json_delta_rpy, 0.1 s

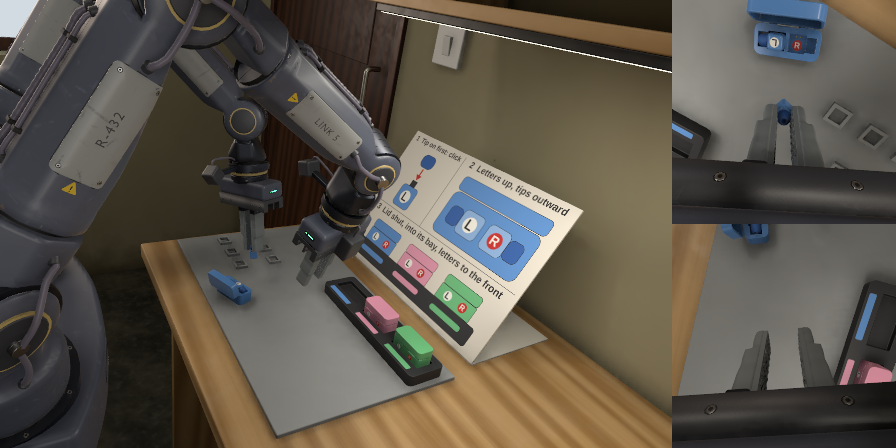R 474 -89 119, -10 32 -94, 93 36 3, 24. L 442 77 88, 5 -17 -98, -39 90 -18, 11. Base. Camera 131 -673 531, 49 76 -43, 87 -48 13

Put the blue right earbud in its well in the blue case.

{"right": {"position": {"x": -11.5, "y": 16.4, "z": 0.5}, "rotation": {"roll": 6.3, "pitch": 2.6, "yaw": -1.3}}, "left": {"position": {"x": -4.1, "y": -11.3, "z": 5.4}, "rotation": {"roll": -4.1, "pitch": -5.8, "yaw": -9.9}, "grip": 0.05}}
